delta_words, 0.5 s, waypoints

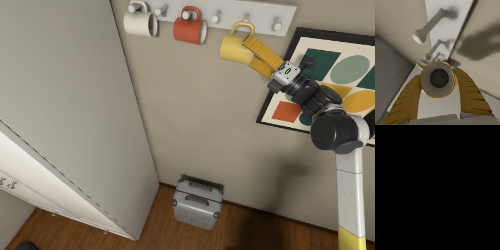R 177 300 547, -71 -23 67, 26 80 54, 76. Camera 2002, 1 77 63, 100 -1 0

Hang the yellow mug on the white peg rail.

R right 1 up 14 away 5 tipleft 1 close 12
